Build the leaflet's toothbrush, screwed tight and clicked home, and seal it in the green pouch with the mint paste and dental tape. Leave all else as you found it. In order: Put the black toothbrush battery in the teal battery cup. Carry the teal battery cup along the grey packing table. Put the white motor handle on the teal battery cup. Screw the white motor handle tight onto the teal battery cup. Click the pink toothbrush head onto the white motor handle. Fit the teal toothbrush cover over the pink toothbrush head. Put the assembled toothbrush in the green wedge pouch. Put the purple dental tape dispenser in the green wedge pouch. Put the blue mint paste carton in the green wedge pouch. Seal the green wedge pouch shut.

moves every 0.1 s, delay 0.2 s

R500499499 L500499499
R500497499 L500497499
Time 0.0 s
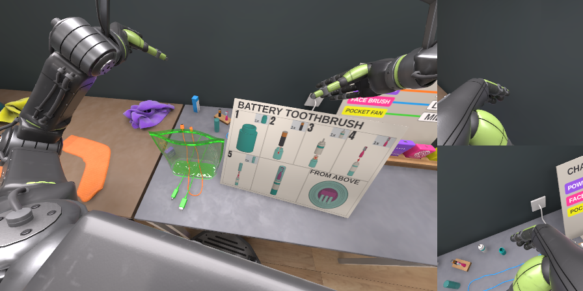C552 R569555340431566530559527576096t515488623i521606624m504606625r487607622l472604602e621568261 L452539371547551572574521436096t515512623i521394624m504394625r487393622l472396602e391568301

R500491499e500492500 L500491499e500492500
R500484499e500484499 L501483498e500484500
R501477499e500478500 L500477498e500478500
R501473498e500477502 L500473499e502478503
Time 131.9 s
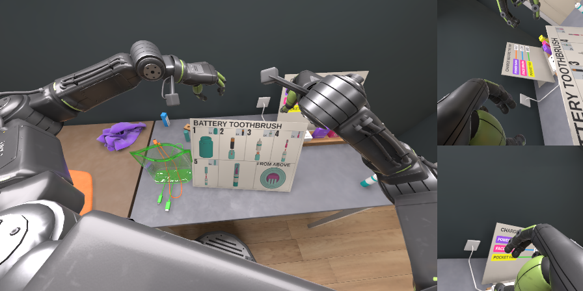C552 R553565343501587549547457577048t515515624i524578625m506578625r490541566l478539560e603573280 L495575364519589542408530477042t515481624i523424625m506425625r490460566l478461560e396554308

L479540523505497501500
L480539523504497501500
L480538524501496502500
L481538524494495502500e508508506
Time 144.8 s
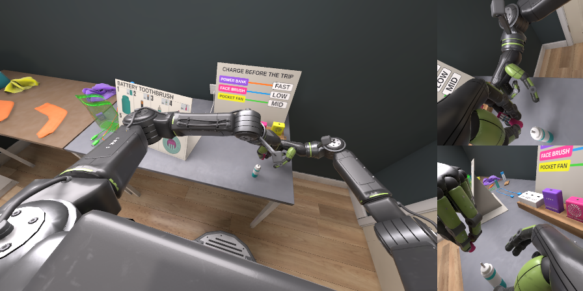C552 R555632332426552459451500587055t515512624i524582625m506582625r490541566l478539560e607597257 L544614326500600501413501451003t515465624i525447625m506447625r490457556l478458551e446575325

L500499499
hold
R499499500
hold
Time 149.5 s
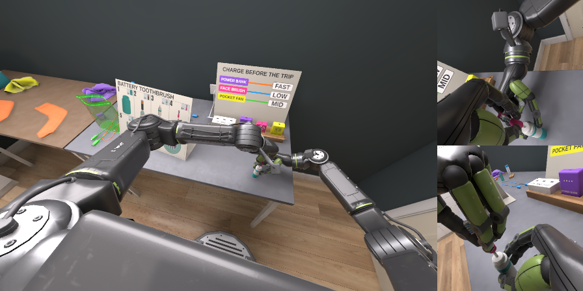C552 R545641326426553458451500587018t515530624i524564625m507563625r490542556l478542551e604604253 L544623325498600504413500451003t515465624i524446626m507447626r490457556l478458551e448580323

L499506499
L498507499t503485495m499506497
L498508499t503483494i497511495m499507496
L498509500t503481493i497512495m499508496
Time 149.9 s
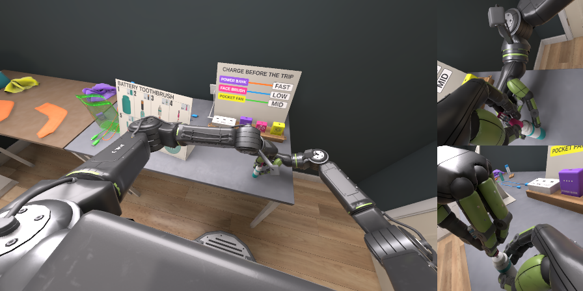C552 R545641326426553458451500587018t515530624i524564625m507563625r490542556l478542551e604604253 L544625325498600504413500451003t515465624i524447625m507447626r490457556l478458551e448581323

L498510499t503480492i497512494
Rt505519494r499501500 L497510499
hold
L498506499
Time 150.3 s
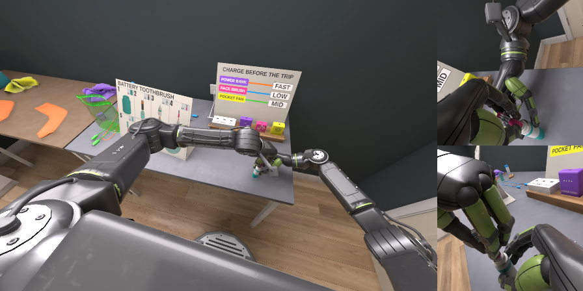C552 R545641326426553458451500587018t514530624i524564625m507563625r490542556l478542551e604604253 L545627325498600504413500451002t516465624i524447625m506448625r490457556l478458551e447582323

R499499499
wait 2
L498503499
L498499499
L498496499
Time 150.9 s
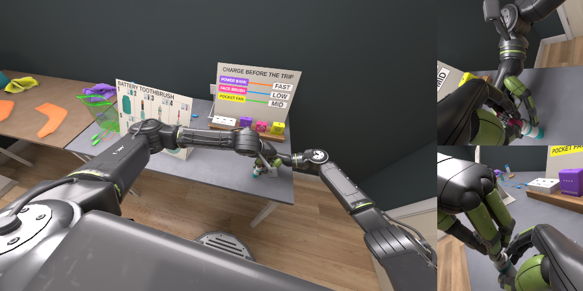C552 R545642326426553458451500587018t515530624i524564625m507563625r489543556l478542551e604604254 L544627325498600504413500451002t516464623i524447625m506448625r490457556l478458551e447583323

L499494499
Lt501487496i497510497m500505498
L500496498i497510496m500505497
Lt501484494i497512495m500507496
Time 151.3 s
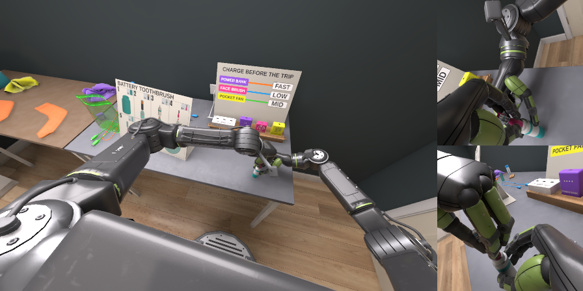C552 R545641326426553458451500587018t516530624i524564625m507563624r489543556l478542551e604604253 L544627325497600504413499451002t516464623i524447625m506448625r490457556l478458551e447582322

L499497499t502481493
Lt501485495i498509496m500506497
Lt500495499i499503499m500502499
L499497499500499500500t500501500i499499500m500499500
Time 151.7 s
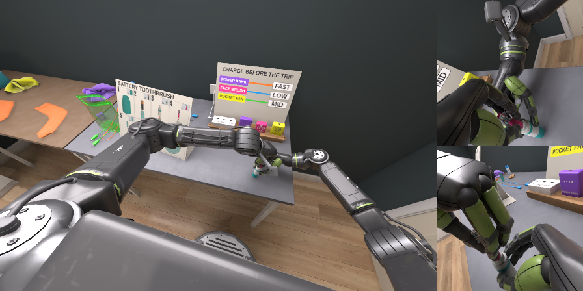C552 R545641326426553458451499587018t517530624i524563625m507563624r489543556l478542551e604604253 L544626324498600504413500451003t515465624i524447625m506448625r490457556l478458551e447582323

Lt500503500i500497500m500497500
L500496499t500505500i500495500m500495500
L499486499t500515499i501483499m499480500r500502504l501502502
L499475499t500512500i500485500m500483500r500501503l501503503e502485506
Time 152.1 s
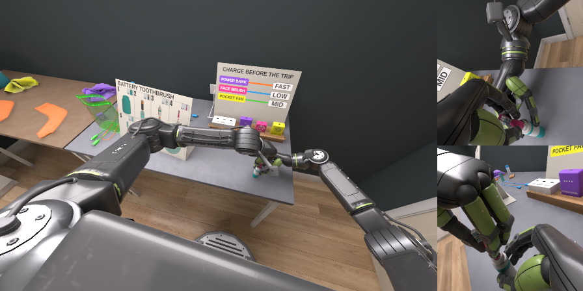C552 R545641326426553458451500587018t517530624i524563625m507563624r489543556l478542551e604604253 L544626324498600504413500450008t515468624i524444625m506445626r490457556l478458551e447582323

Rt502520493 L499471499t500506500m500488499r500502507l500502505e502482507
L499474499500501500500r500501504
L499484499l500500502
Lm500501500r500500502l501500502
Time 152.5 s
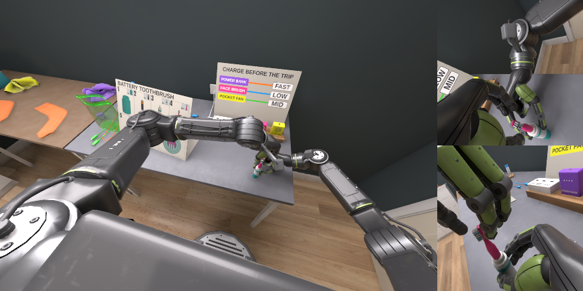C552 R545642326426553458451500587018t516530624i524564625m507563624r489543556l478542551e604604253 L544616324498600504413500451035t515479624i524429625m506428625r490459561l478461555e448577325

Lr500500502
Lr500500502
Rt501515496i498491498m499494498 L498498500501500499500r500500502l500500502
Rt500505499i499497499m500498499 L493492504506500493500
Rt500499500i500501500m500501500 L487485507511501486500
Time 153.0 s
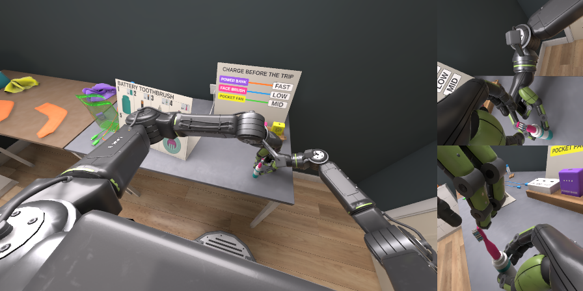C552 R545641326426553458451500587018t516530624i524564625m507563624r489543556l478542551e604604253 L544613324498600504413500451034t515478624i524429625m506429625r490459564l479461558e448575325

Rt500497500i501503500m500503500 L483480509514502482500r500501501
Rt500495500i501505500m500505500 L482477511515502482500
Rt500483500i500516500m500518500r500498503l501498502 L480473514514502484500
R501498500i499515500m500516501r500498506l500499503 L478470518513502487500
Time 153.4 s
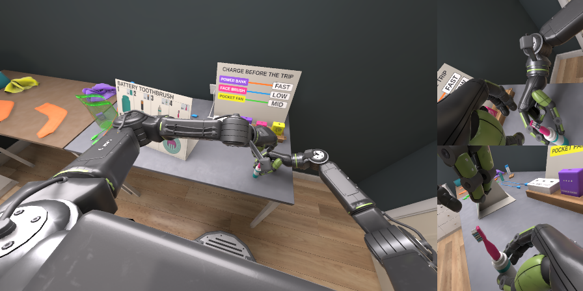C552 R545641326426553458451500587021t516528624i524565625m507564624r489543556l478542551e604604253 L541609327512598515414518453034t515478624i524429625m506429625r490459565l478461559e436577323

R509493504t500489500r500499504l501498506 L478466521509501493500e468482495
R517486509r500500503 L478464522504500500500
R524482513501503499500r500500502l500500503 L479462522502500504500
R528479514502507498500l500500502 L479463522501499505500
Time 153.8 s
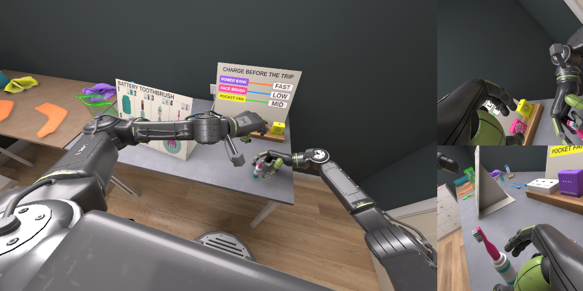C552 R547640327426553458451500587053t516512624i524581626m507581625r490541561l478540555e605603254 L532594337533588534419545462034t515478624i524429625m506429625r490460566l478461559e421575320

R531476513505516495500r500500502e523486483 L481467519502499502500
R532474512508525492500r500500502 L484474514504501500500
R532473511508529490500r500500502l501500501 L491485506503501499500
R532472512508529490500r500500502 L497494501
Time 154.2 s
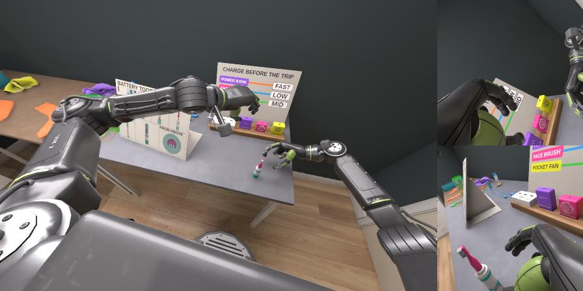C552 R559632334424557470462498593055t516512624i524582625m507581625r490541563l478540558e611597252 L523579346529588537417542463034t515478624i524429625m506429625r490460566l478461559e413562319

R531474513507528490500
R528476513506526490500t499500500r500499501
R525476512505524490500
R523477511504523490500
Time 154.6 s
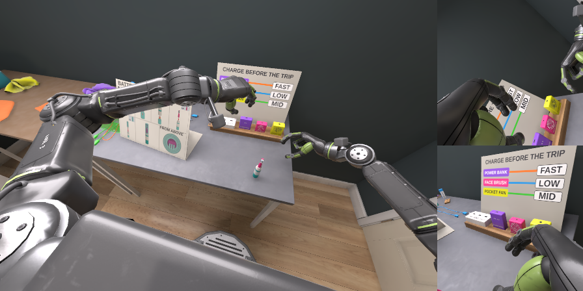C552 R572622341428569506499490600055t516512624i524582625m507582625r490541565l479539559e622588239 L521575349530587539418544465034t515478624i524429625m506429625r490460566l478461559e411560319

R523477512504523490500
R527476514503525488500
R529475516503528487500
R530474517502528486500
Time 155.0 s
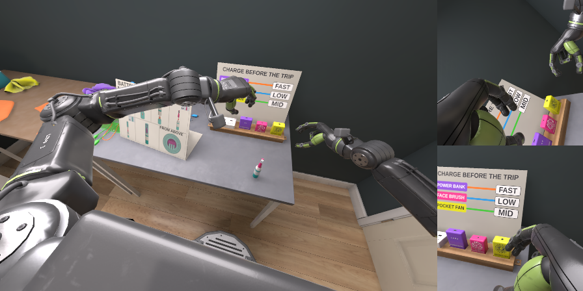C552 R585611348450578537535479591055t515512624i524582625m507582625r490540566l479539559e626583236 L521576349530587539418544465034t515478624i524429625m506429625r490460566l478461559e411560319

R530474517500528486500
R529475517499527486500
R528476517498526486500
R526477517497524487500
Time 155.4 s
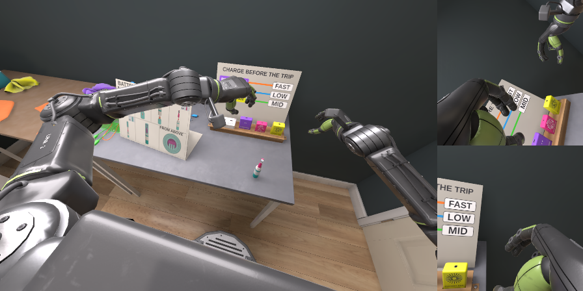C552 R598602355481583552560468573055t515512624i524582625m507582625r490540566l479539559e621588245 L521576349530587539418544465034t515478624i524429625m506429625r490460566l478461559e411560319

R520482513497519489500
R510491506498510494500
hold
hold
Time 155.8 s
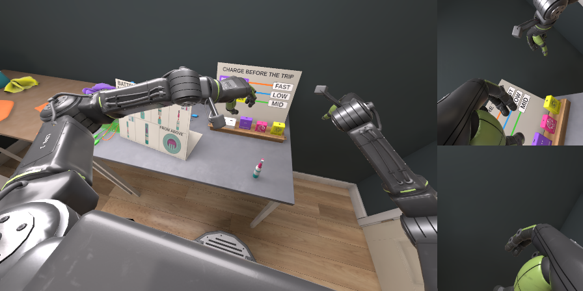C552 R612591363520584550576455547055t515512624i524582625m507582625r490540566l479539559e614586260 L521576349530587539418544465034t515478624i524429625m506429625r490460566l478461559e411560318

hold
L499499499
hold
B500502501
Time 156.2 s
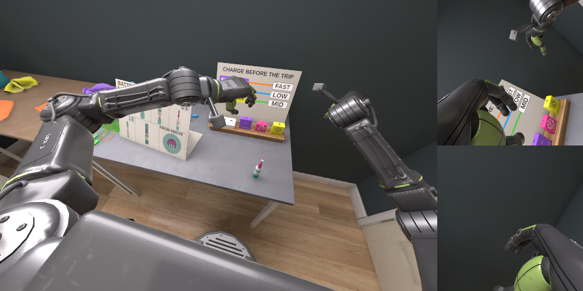C552 R613590363522584549576454545055t515512624i524582625m507582625r490540566l479539559e613586262 L521576349530587539418544465034t515478624i524429625m506429625r490460566l478461559e411560319

B501506501
R499498499 B502510502
B503515504
B504520505
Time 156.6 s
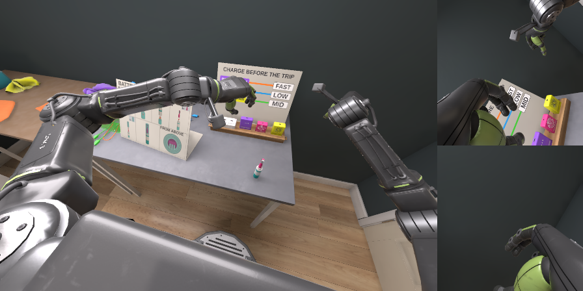C552 R613591364522585549576454545055t515512624i524582625m507582625r490540566l479539559e612586262 L521576349530587539417544465034t515478624i524429625m506429625r490460566l478461559e410560319

B504525506
B505529507
B506533508
B506537509
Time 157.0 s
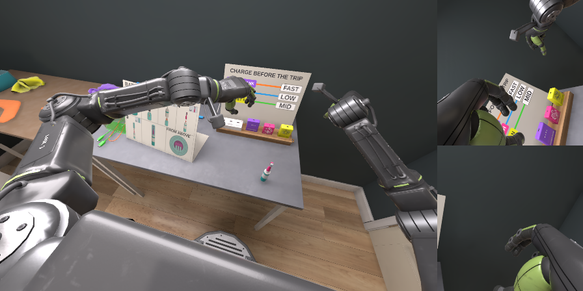C552 R613591364522585549576454546055t515512624i524582625m507582625r490540566l479539559e612586262 L521576349530587539417544465034t515478624i524429625m506429625r490460566l478461559e410560318

B506541510
B507544510
B508548511
B509551512
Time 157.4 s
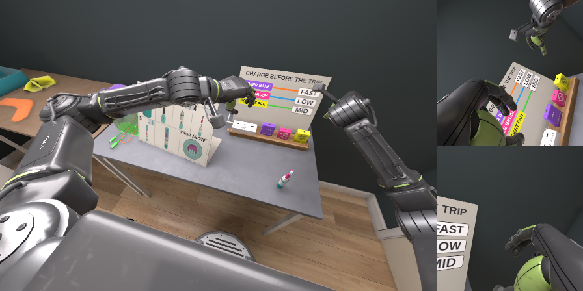C552 R613591364522585549576454545055t515512624i524582625m507582625r490540566l479539559e612586262 L521576349530587539417544465034t515478624i524429625m506429625r490460566l478461559e410560319

B509554513
B510557514
B510560515
B510562515
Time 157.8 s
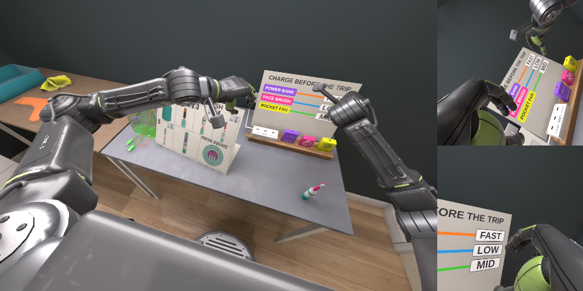C552 R613591364522585549576454545055t515512624i524582625m507582625r490540566l479539559e612586262 L521576349530587539417544465034t515478624i524429625m506429625r490460566l478461559e410560319

B510563515
B511565516
B511567516
B511568516
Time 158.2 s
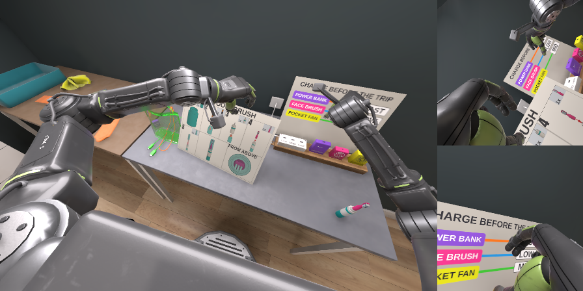C552 R613590363522585549576454545055t515512624i524582625m507582625r490540566l479539559e613586261 L521576349530587539418544465034t515478624i524429625m506429625r490460566l478461559e411560318

B511568516
B511568517
B511568517
B511568516
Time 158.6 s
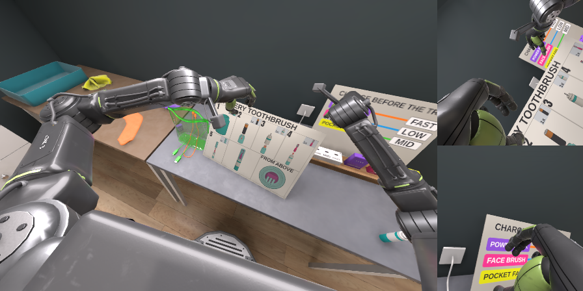C552 R613590363522585548576454545055t515512624i524582625m507582625r490540566l479539559e613586261 L521576349530587539418544465034t515478624i524429625m506429625r490460566l478461559e411560318

B511567516
B511566516
B511565516
B510564515
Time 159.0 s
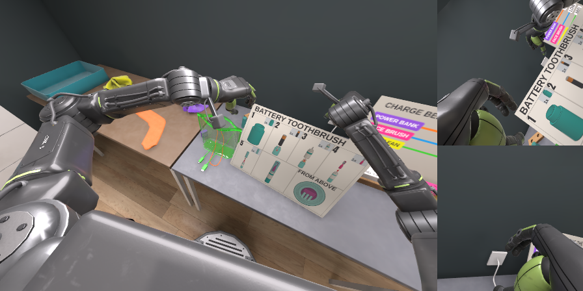C552 R613590363522585548576454545055t515512624i524582625m507582625r490540566l479539559e613586261 L521576349530587539418544465034t515478624i524429625m506429625r490460566l478461559e411560318

B510562514
B510559514
B509556514
B509554513
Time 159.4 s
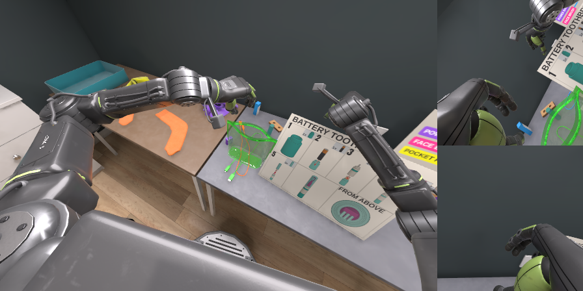C552 R613590363522585548576454545055t515512624i524582625m507582625r490540566l479539559e610586263 L521576349530587539418544465034t515478624i524429625m506429625r490460566l478461559e408560319

B509551512
B508548511
B507544511
B507540510
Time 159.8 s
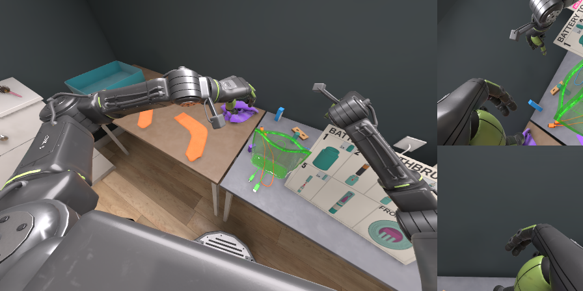C552 R613590363522585548576454545055t515512624i524582625m507582625r490540566l479539559e613586261 L521576349530587539418544465034t515478624i524429625m506429625r490460566l478461559e411560318

B506536509
B505532507
B505528506
B505524506
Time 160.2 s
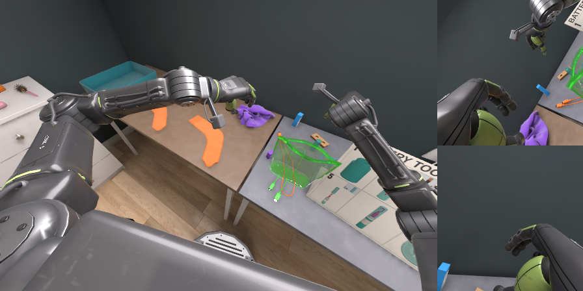C552 R613590363522585548576454545055t515512624i524582625m507582625r490540566l479539559e612586262 L521576349530587539418544465034t515478624i524429625m506429625r490460566l478461559e410560319

B503519505
B502514504
B502510502
B501505501
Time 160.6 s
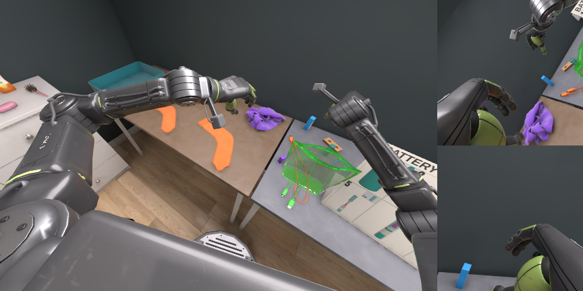C552 R613590363522585548576454545055t515512624i524582625m507582625r490540566l479539559e614586261 L521576349530587539418544465034t515478624i524429625m506429625r490460566l478461559e412560318

hold
hold
hold
hold
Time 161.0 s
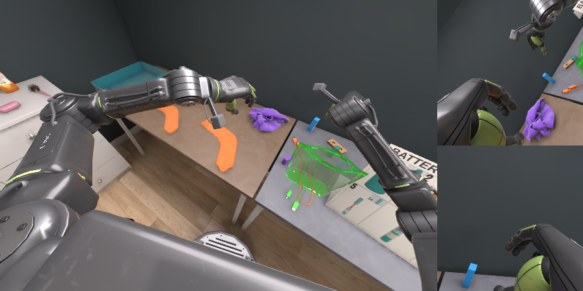C552 R613590363522585548576454545055t515512624i524582625m507582625r490540566l479539559e614586261 L521576349530587539418544465034t515478624i524429625m506429625r490460566l478461559e412560318

hold
R507509496498506502500
R517521493497512505500
R523530490502517507500
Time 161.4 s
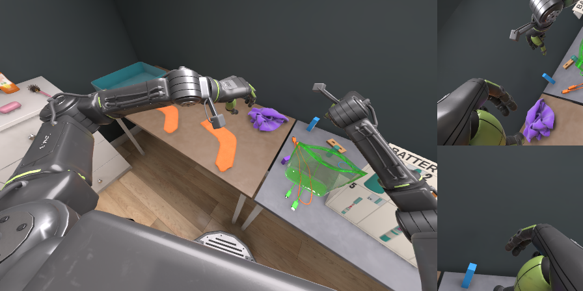C552 R613590364522585549576454545055t515512624i524582625m507582625r490540566l479539559e613586262 L521576349530587539418544465034t515478624i524429625m506429625r490460566l478461559e411560319

R526533488507520508500
R528535488506520508500
R527534489501519508500e493508501
R523528491492515509500
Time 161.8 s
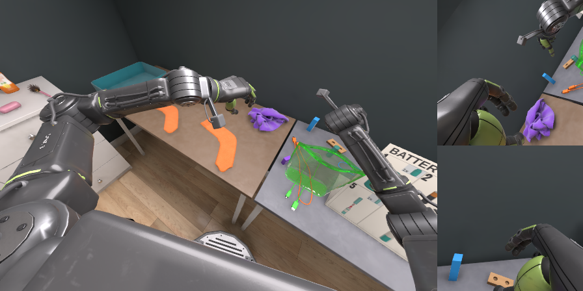C552 R623603360525586545589461524055t515512624i524582625m507582625r490540566l479539559e610591260 L521576349530587539418544465034t515478624i524429625m506429625r490460566l478461559e411560318

R519520495485510511500
R516516497482507513500
R514515497481507514500
R513514497481507514500
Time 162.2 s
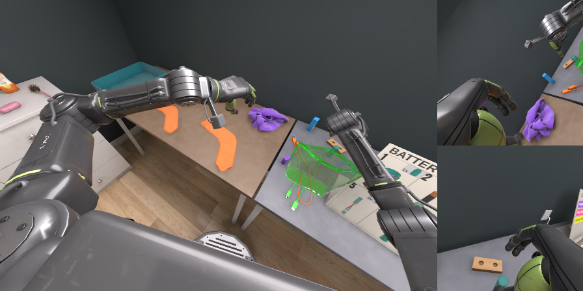C552 R632615356523591534596473506055t515512624i524582625m507582625r490540566l479539559e607591264 L521576349530587539418544465034t515478624i524429625m506429625r490460566l478461559e411560319

R511515498483506513500
R508518497490504508500
R504519496
R502512497
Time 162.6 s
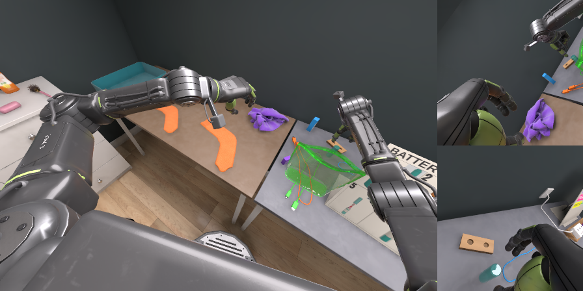C552 R639624354502600502600498499055t515512624i524582625m507582625r490540566l479539559e601582276 L521576349530587539418544465034t515478624i524429625m506429625r490460566l478461559e411560318

R501503498
hold
hold
R500508500t500505500i500495500m500495500
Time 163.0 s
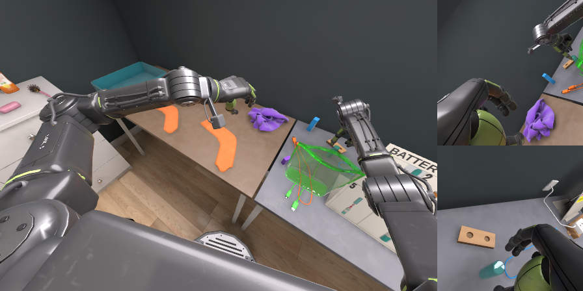C552 R640630353500600500600500498055t515512624i524582625m507582625r490540566l479539559e600583277 L521576348530587539418544465034t515478624i524429625m506429625r490460566l478461559e411560318

R501517502
R501519501t500505500i500495500m500495500
R500515500t500504500i500495500m500495500
R499508498t500504500i500495500m500495500
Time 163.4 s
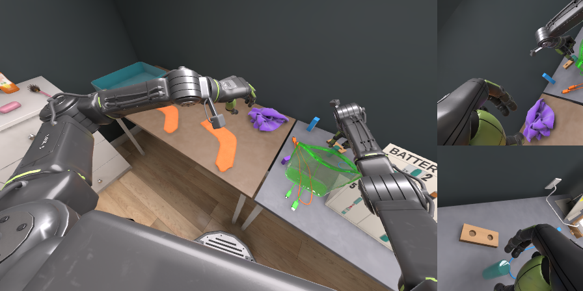C552 R641635354500600499600500498047t515516624i524578625m507577625r490540566l479539559e598583278 L521576349530587539418544465034t515478624i524429625m506429625r490460566l478461559e411560318

R499501498t500504500i500495500m500495500
Rt500504500i500495500m500495500
Rt500504500i500495500m500495500
Rt500504500i500495500m500495500
